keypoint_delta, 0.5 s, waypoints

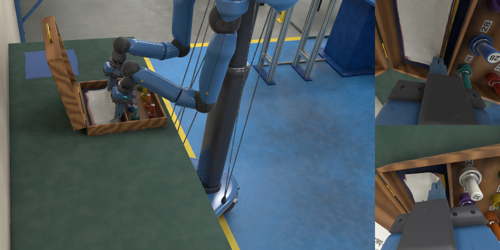R -233 1115 1555, -21 97 -7, 92 22 31, 2. L -173 1114 1369, -21 97 -7, 93 23 31, 2. Base. Camera 1162, 7 64 77, 99 -11 0

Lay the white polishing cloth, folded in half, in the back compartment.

R499500500482495495519504507 L500500500518505506481496494 B500500500
